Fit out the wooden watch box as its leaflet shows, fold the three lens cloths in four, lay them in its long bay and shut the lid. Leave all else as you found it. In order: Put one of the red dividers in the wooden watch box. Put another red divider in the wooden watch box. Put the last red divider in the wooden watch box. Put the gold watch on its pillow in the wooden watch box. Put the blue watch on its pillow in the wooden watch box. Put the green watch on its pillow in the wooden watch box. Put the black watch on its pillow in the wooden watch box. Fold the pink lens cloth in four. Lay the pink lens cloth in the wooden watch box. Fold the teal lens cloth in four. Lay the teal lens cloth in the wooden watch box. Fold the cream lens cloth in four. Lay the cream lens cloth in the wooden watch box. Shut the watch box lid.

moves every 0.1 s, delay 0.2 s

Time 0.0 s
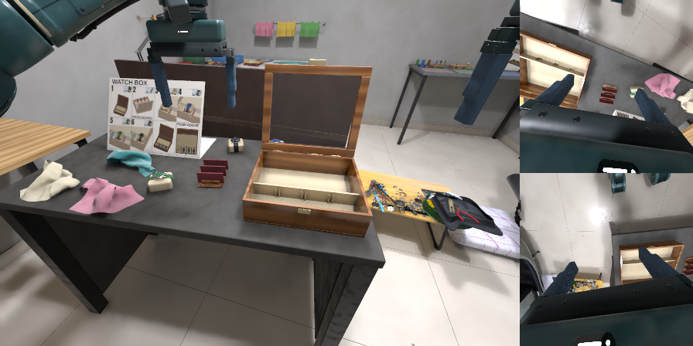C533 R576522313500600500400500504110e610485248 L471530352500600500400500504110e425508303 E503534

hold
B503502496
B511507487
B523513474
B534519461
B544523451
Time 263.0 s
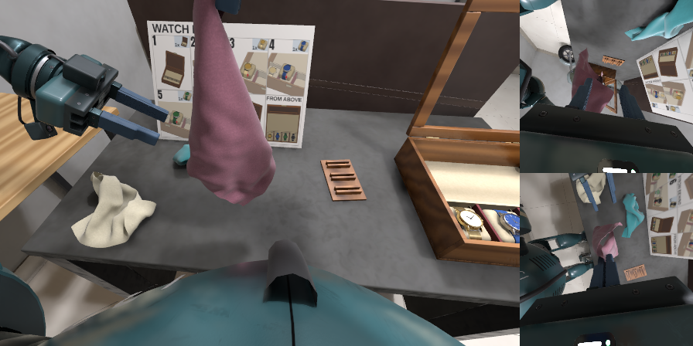C548 R493511314476597503509499600001e570493295 L461552321582558505494500600049e370528260 E506549

hold
hold
hold
hold
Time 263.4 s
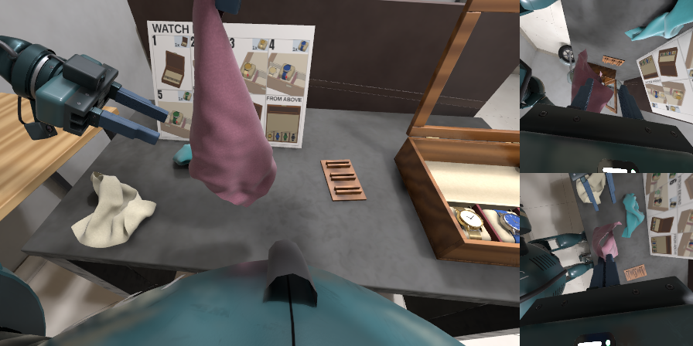C548 R493511314476597503509499600001e570493295 L461552321582558505494500600046e370528260 E506549

hold
hold
hold
hold
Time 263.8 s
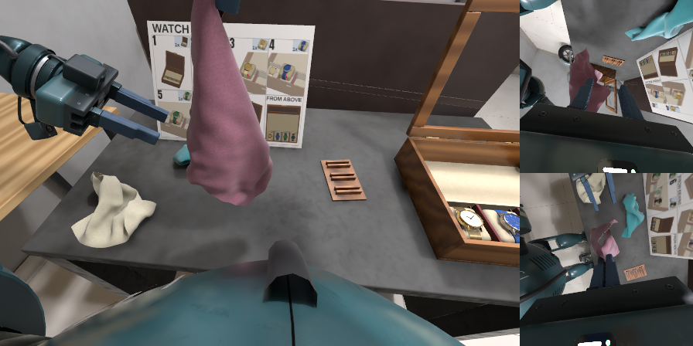C548 R493511314476597503509499600001e570493295 L461552321582558505494500600046e370528260 E506549

hold
hold
hold
hold
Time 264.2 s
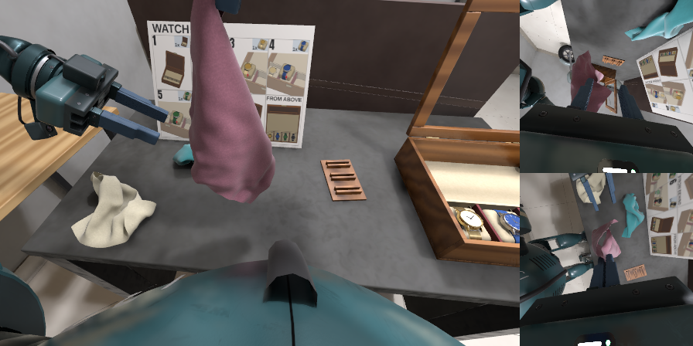C548 R493511314476597503509499600001e570493295 L461552321582558505494500600046e370528260 E506549

hold
hold
hold
hold
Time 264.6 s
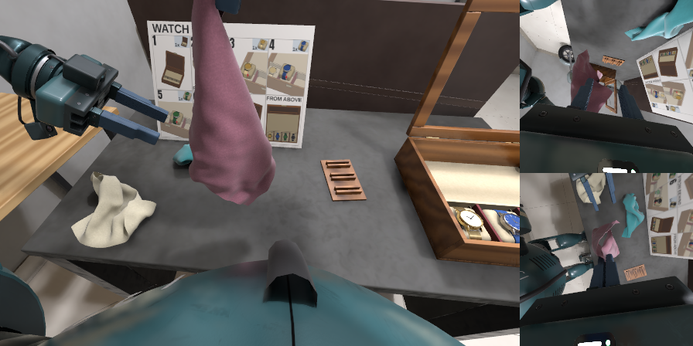C548 R493511314476597503509499600001e570493295 L461552321582558505494500600046e370528260 E506549

hold
hold
hold
hold
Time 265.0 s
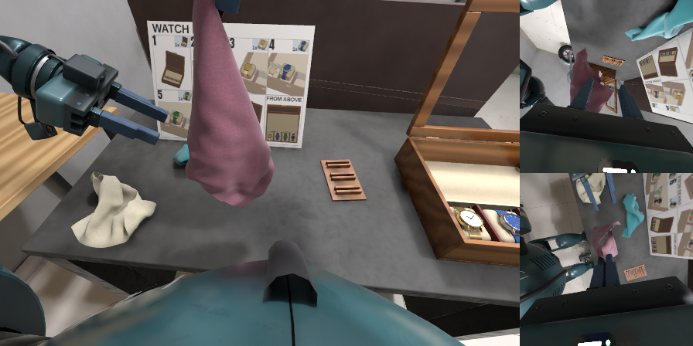C548 R493511314476597503509499600001e570493295 L461552321582558505494500600046e370528260 E506549

hold
hold
hold
hold
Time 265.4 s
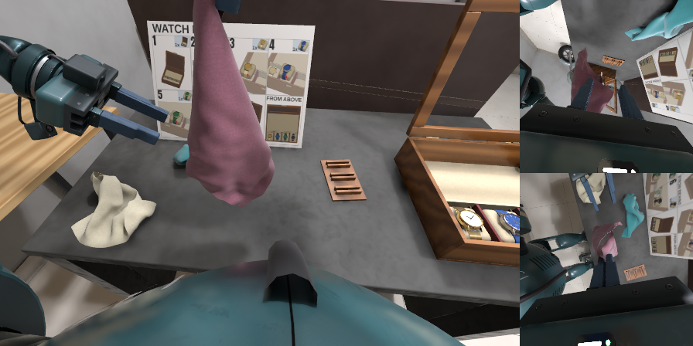C548 R493511314476597503509499600001e570493295 L461552321582558505494500600046e370528260 E506549

hold
R500500500500497500500 L500500500500501499500
R500501502500494500500 L501500500500502499500
R500502503501491500500 L501500500499503499500
R500502504502490500500 L501500501499504499500
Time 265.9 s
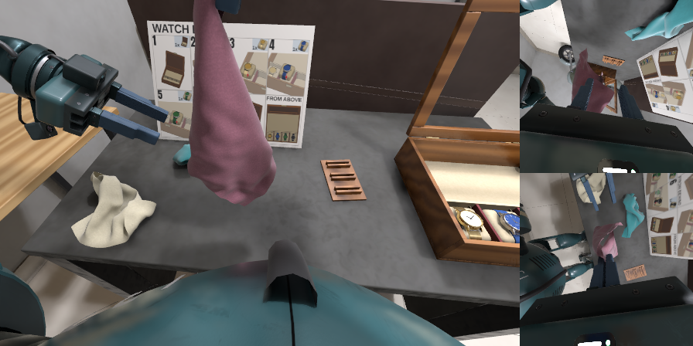C548 R493511314476597502506499600001e569493295 L461552321582557504495500600046e370528260 E506549

R499502504502489500500 L501500501500504498500
R499502504501489500500 L501500500500504498500
R500502504501488500500e499500500 L500500500500504498500
R501502505502488500500e500495497 L501500501500504498504
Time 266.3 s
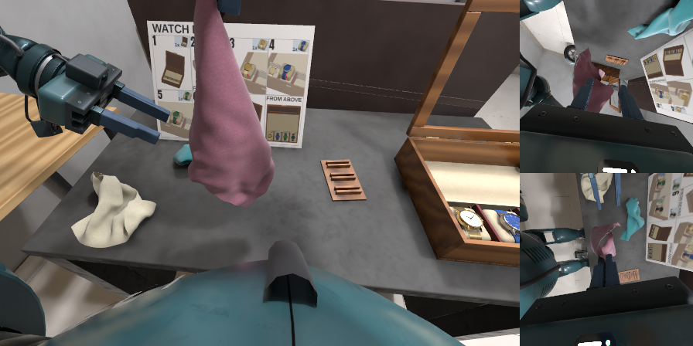C548 R493512315476597501493497600001e569495296 L461552321583555500500501600046e370527262 E506549

R500501504502489500500e500497498 L501500501500504499500
R500502504501489500500 L501500501499505499500
R500502505501489500500 L501500500499505499497
R500502505502489500500 L501500500500504498500
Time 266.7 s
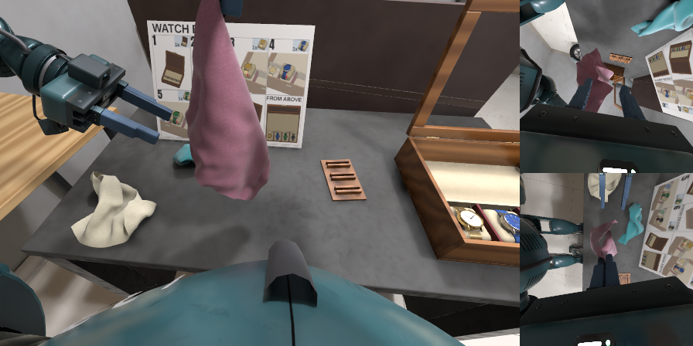C548 R493512317476597499476495597001e568494296 L462552321584553495506501600050e371526264 E506549

R500502504502489500500 L501500500500504498500
R500502503501488500500 L501500500500504498500
R500502504501488500500e498498499 L501500501500504499500
R500502504502489500500e499494497 L500500501499504499500
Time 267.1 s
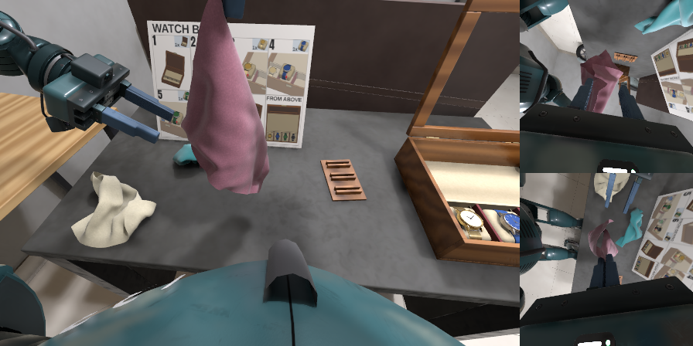C548 R493513319476597498461493592001e567496297 L462552321585551489513501599047e372525267 E506549

R500502504502489500500e498497499 L500500500499504498500
R500502505502489500500 L501500501500504498504
R500502505501489499500 L501500501500504499500
R500502504501489499500 L501500500500504499500
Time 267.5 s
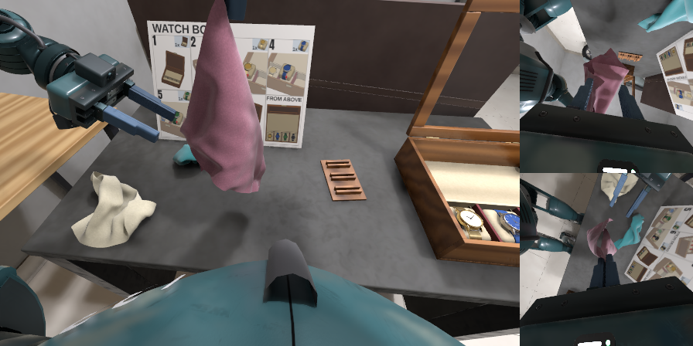C548 R493514321477597496446491584001e566495297 L462552322585549483519501598047e373524269 E506549

R500502504502489500500 L501500500500504498500
R500502504502489500500e498499499 L500500500500504498500
R500502504501488500500e498495497 L500500501499504498500
R500502504501488500500e497496498 L501500501499504499500
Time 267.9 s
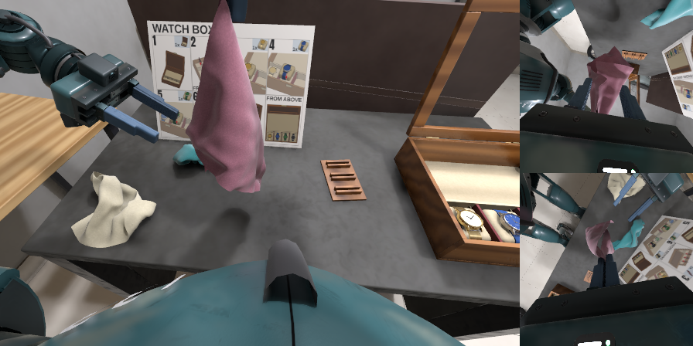C548 R493515323478597494433489573001e565496298 L463552322585547478525501597051e374524272 E506549

R500502504502489500500 L501500500500504499503
R500502504502489500500 L501500500500504498500
R500502504501489500500 L500500500500504498496
R500502505501489500500e496500500 L500500501500504499500e504495507
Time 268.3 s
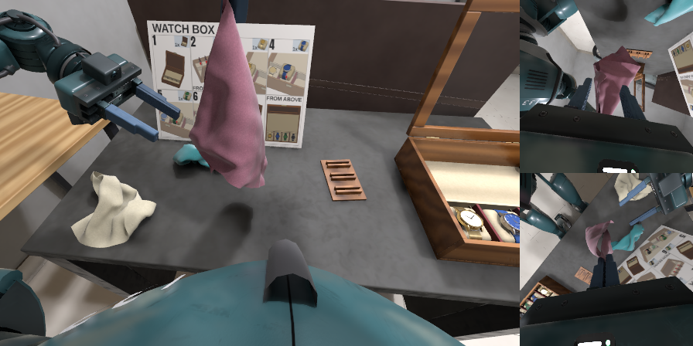C548 R493516324479598493421488561001e563495297 L463552322585545473530501595053e376523274 E506549

R500501504502490500500e497498500 L501500501500504499500
R500501503502491500500e498500500 L501500500499503499500
R500502502501492500500 L500500500499502499500
R500501502500494500500 L500500500500502499500
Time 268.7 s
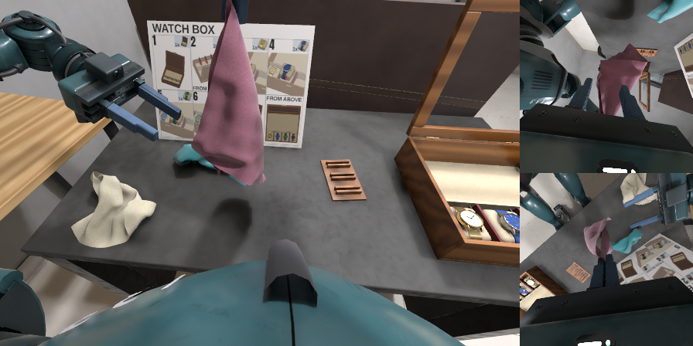C548 R493517326480598492413486547001e562496297 L463552322584544467536500593049e377522277 E506549

R500500501 L500500500
hold
hold
hold
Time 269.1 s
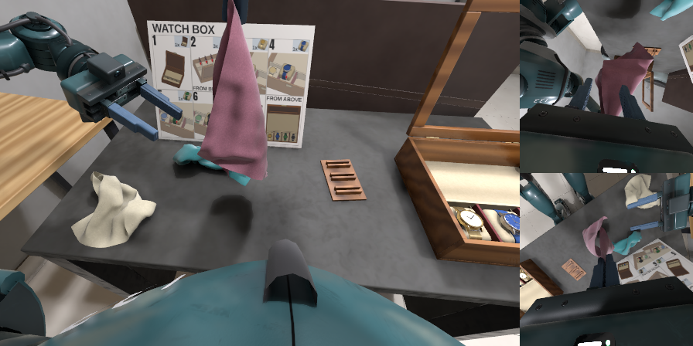C548 R493517327481598491409486539001e561496298 L463552322584542465539500592049e378522278 E506549

hold
hold
hold
hold
